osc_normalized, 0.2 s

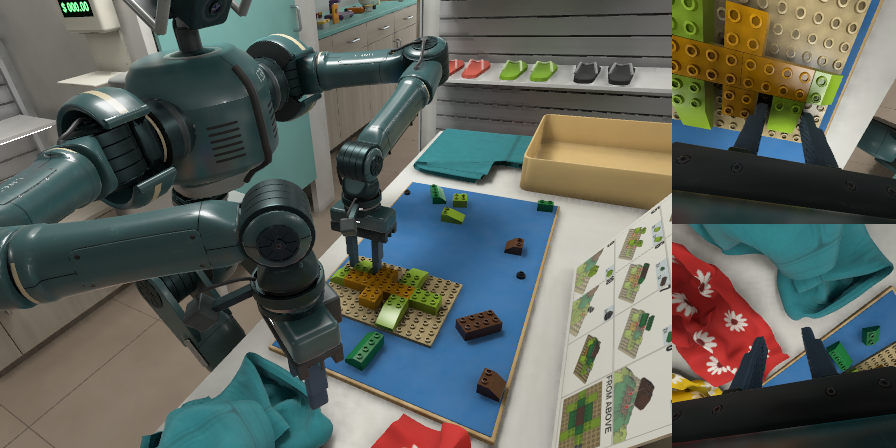R 449 -323 143, 0 0 -100, -86 51 0, 40. L 344 11 38, 0 -2 -100, -100 1 0, 38. Base. Camera 668 -559 543, -47 70 -53, 86 51 -9

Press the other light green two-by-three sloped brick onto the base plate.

[0.000, 0.000, 0.000, 0.000, 0.000, 0.000, 0.27, 0.015, 0.039, 0.132, 0.000, 0.001, 0.097, 0.30, 0.000, 0.000, 0.000]
